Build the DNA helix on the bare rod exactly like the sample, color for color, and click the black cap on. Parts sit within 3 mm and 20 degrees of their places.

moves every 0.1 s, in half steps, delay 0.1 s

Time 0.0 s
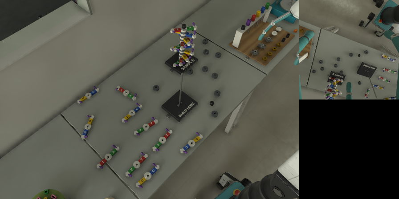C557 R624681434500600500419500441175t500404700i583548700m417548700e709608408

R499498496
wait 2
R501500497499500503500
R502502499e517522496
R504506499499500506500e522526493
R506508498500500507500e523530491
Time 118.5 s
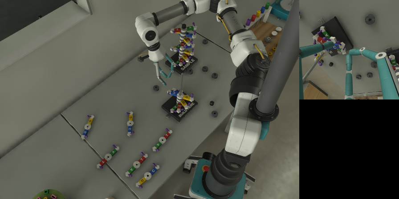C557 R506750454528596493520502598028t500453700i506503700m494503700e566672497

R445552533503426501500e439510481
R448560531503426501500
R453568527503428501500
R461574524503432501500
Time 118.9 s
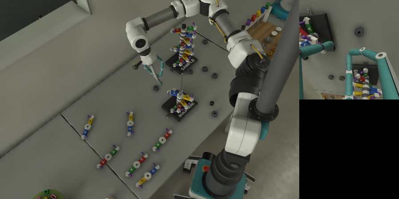C557 R497758461529596505479501598028t500453700i506503700m494503700e555673494

R470574516503440501500
R480570509502450499500
R488558503500464500500
R494544499500476500500
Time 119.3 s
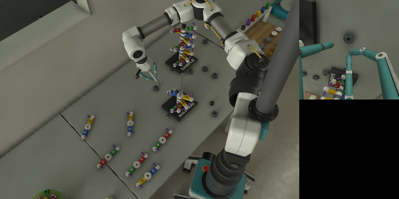C557 R491770465525595516447500585028t500453700i506503700m494503700e549677492

R499530498501486502500
R501518497501492502500
R501508497
hold
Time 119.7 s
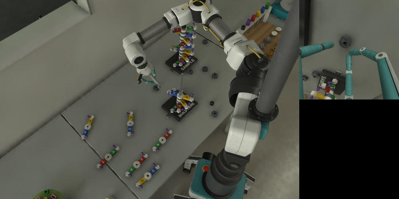C557 R490777466523595519438500578028t500453700i506503700m494503700e548680492

hold
hold
R501504497
R501512497
R502522499
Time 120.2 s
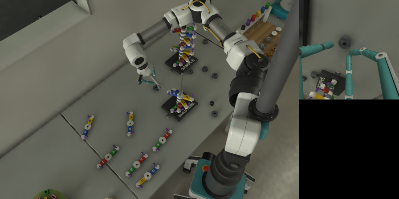C557 R490777465523595519437500578028t500453700i506503700m494503700e548680492

R502528499
R502530499
R501528497
R501522497e493506497
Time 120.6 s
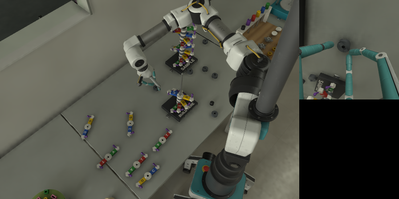C557 R490782466523595519437500578028t500453700i506503700m494503700e547682491

R501516497
hold
hold
R502500499
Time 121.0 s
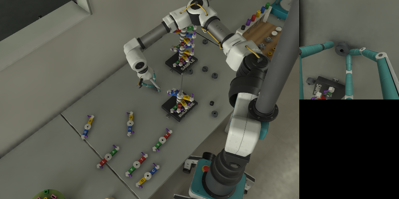C557 R490785466523595519437500578028t500453700i506503700m494503700e546683491

hold
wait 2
Rt500511500
hold
Rt500508500
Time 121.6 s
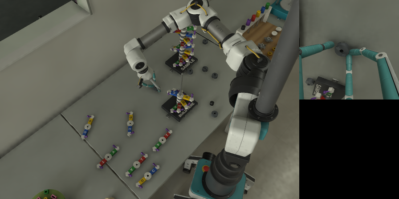C557 R490785466523595519437500578026t500456700i506503700m494503700e546683491

Rt500505500
Rt500507499i500499500m501499500
Rt500508499i500498500m502497500
Rt500509498i500496499m503496499
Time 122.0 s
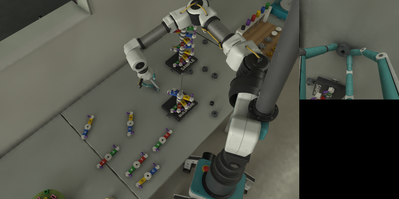C557 R490785466523595519437500578022t500464700i506505700m494505700e546683491

Ri500495498m503494498
Ri499493498m504493497
hold
hold
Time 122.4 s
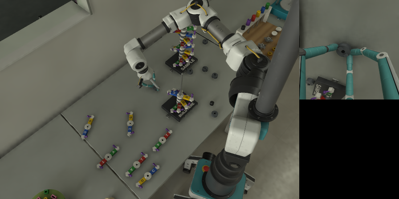C557 R490785466523595519437500578021t500464699i507504699m495504699e546683491

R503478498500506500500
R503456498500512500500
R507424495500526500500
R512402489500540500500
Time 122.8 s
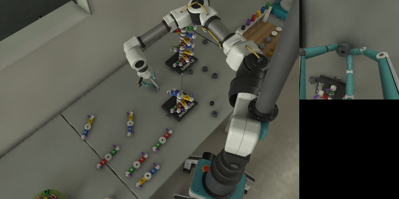C557 R490782466524595518440500580021t500464699i507504699m495504699e547682491

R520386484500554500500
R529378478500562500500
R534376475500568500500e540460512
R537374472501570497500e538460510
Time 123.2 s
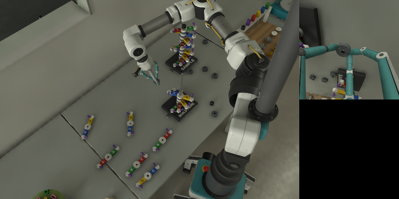C557 R493764463527596510466500594021t500464699i507504699m495504699e551677493

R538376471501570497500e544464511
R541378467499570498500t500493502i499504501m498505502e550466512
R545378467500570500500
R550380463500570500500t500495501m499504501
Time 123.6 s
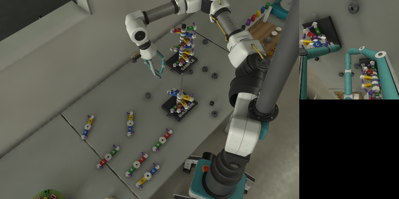C557 R500745458529596499504500600017t500467699i507502700m495501699e558670495

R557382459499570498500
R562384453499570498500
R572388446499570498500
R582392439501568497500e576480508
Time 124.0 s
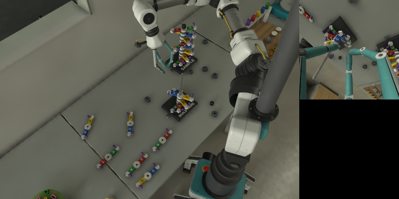C557 R508726451526596487542501591020t500465700i506503700m494503700e568666497

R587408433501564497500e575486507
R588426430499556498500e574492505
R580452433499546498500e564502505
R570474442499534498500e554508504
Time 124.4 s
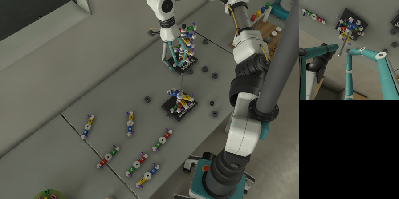C557 R521712440520596479570500571020t500465700i506503700m494503700e580663498

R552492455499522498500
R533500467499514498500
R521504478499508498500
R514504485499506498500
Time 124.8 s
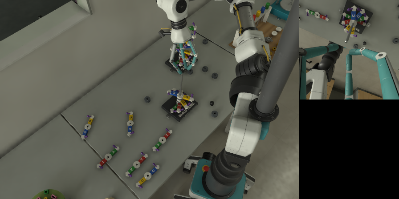C557 R529710433518596477579500562020t500465700i506503700m494503700e586663498

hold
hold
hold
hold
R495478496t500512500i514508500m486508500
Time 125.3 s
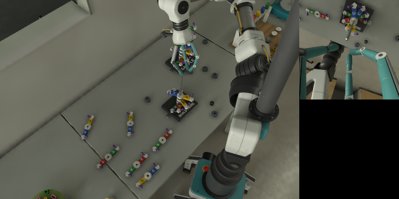C557 R530711432518595476580500560020t500465700i506503700m494503700e588664498

R483460497t500506500i519511500m481511500
R453452498
R421462501
R387490502e418468483
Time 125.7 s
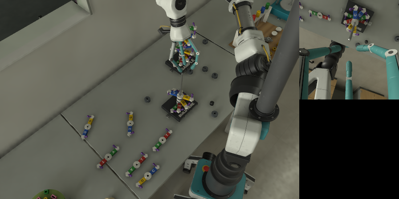C557 R526706432518595476580500560043t500471700i524514700m476514700e585662498

R367522504500498500500
R364560503500484500500
R375592506501468502500
R398622510501452502500e402530480
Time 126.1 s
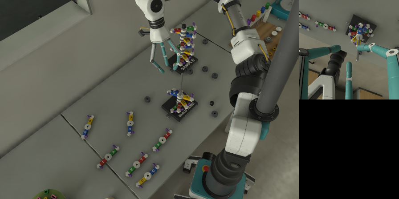C557 R506710433520595476577500564045t500471700i525514700m475514700e569657495

R421640513501442502500e417542484
R439650520501434502500e424548484
R448654526499428503500e431556484
R449654532499428503500e438558484
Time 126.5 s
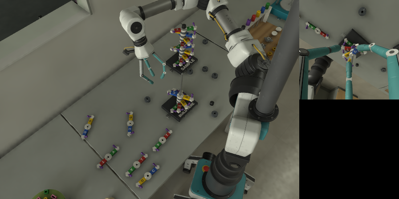C557 R493732436527595484553500585045t500471700i525514700m475514700e553663491

R451652538499428503500
R452648540501434502500
R457640537501440502500
R464624529501452502500
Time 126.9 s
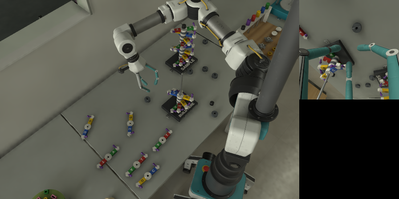C557 R485757444531595494517500599045t500471700i525514700m475514700e542672488

R475602520501464502500
R485574513502476503500
R492552506502484503500
R498532501
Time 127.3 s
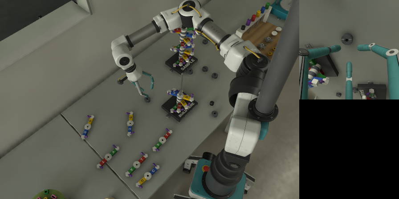C557 R481774448531595501497500600045t500471700i525514700m475514700e536680485

R499518498e496506498
R501508497500498500500e496500498
hold
R501500497
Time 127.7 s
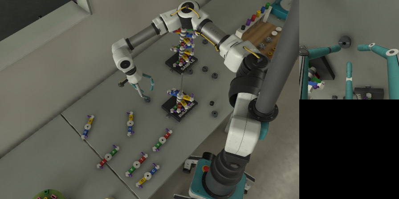C557 R480777448530595502494500600045t500471700i525514700m475514700e535682485

hold
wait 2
Rt500484500i489494501m510494501
hold
Rt500487499i488494500m511494500
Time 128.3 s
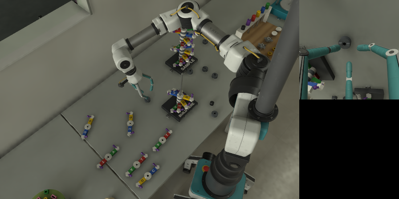C557 R480777448530595502494500600044t500466700i523513700m478513700e535681484

Rt500496500i489494499m512493499
Rm509495499
Ri495497499
hold
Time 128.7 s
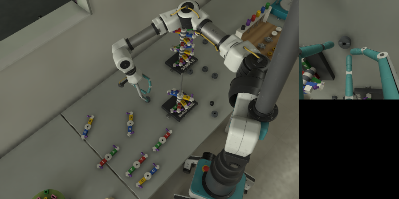C557 R480777448530595502494500600029t500453700i507504700m493504700e535681484

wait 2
R501502497
R502510499498498501500
R502520499
R502528499
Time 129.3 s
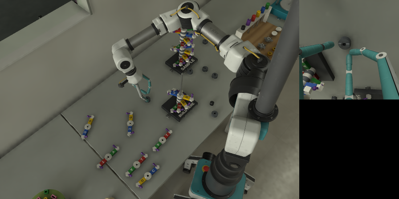C557 R480778448530595502494500600028t500453700i506504700m494503700e535682484

R501530497
R501528497
R501522497
R502516499
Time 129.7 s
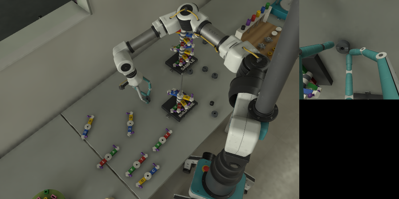C557 R480783448530595501493501600028t500453700i506504700m494503700e534684484

hold
hold
R501500497
hold
hold
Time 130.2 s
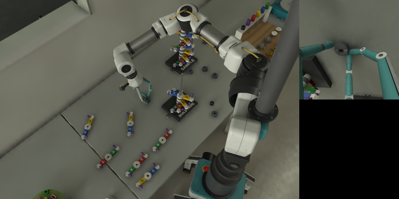C557 R480785448530595501493501600028t500453700i506504700m494503700e534685484

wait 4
R502496499
hold
hold
Rt500511500
hold
hold
Rt500505499
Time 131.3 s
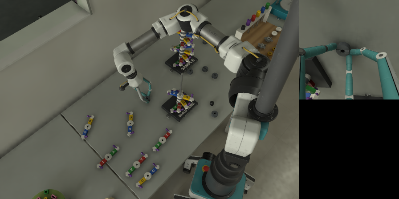C557 R480785448530595501493501600022t500462700i506504700m494504700e534685484

Rt500506499i499498500m501498500
Rt500507498i499497499m502497499
Rt500508499i498496499
Rt500508499i498494499m503495498
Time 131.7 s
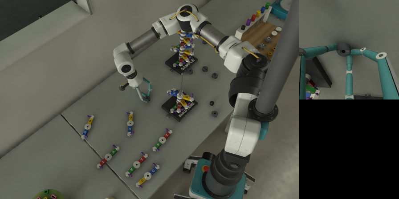C557 R480785448530595501493501600021t500464699i506505700m494504700e534685484

R501498497i497493498m503494497
hold
hold
hold
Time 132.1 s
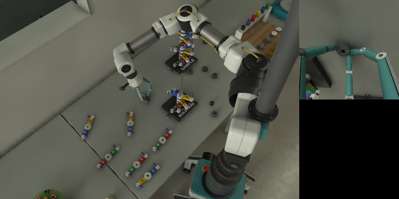C557 R480785448530595501493501600021t500464699i506504700m494504699e534685484

R502476499
R503450498500496500500
R509412496500484500500
R519382492500468500500
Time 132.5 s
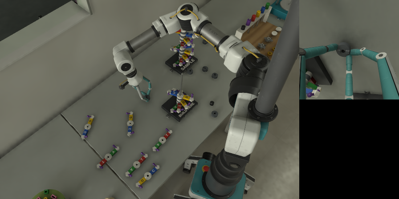C557 R480781448530595502492501600021t500464700i506504700m494503699e535684484

R530358487502452499500e522424507
R541346482502438499500
R547342477502432499500
R551344475502428499500
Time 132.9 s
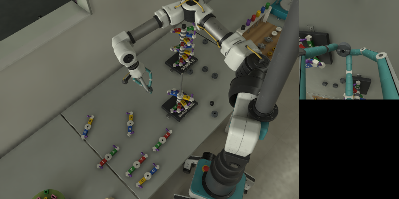C557 R485759447528596510466500594021t500464700i506504700m494503699e538673486

R557346473502426499500
R564346473502426499500e547424504
R574350473501426497500e558406499
R586356473501428497500e575392497
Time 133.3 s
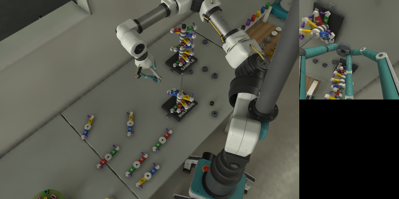C557 R493735444521596521431499573021t500464700i506504700m494503699e544661487

R597370472501434497500e587402499
R607388472501442497500e594416499
R603420473501456497500e585444504
R594450474501468497500e571468507
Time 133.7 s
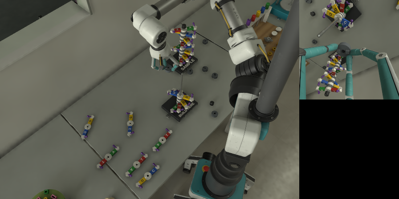C557 R508714440512595527410499543021t500464700i506504700m494503699e557645486

R572478477501480497500
R552494484
R533500487
R520502491
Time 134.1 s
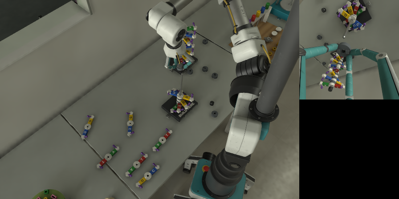C557 R519710438510595529405500532021t500464700i506504700m494503699e565640487

hold
hold
hold
hold
R502500489495498503500
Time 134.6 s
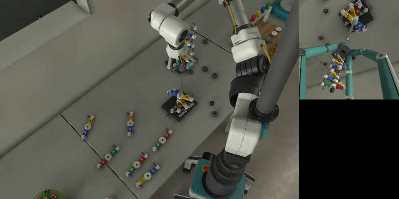C557 R521711437510595529405500532021t500464700i506504700m494503699e566641487

R502500482491496504500
R501502477489496505500
R501504480489496505500
R499508484
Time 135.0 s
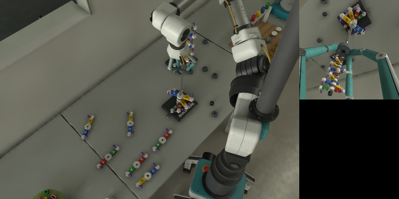C557 R521711435508597524405500531021t500464700i506504700m494503699e567642488

R500510490494498502500
R500512493
R501516494
R502516496
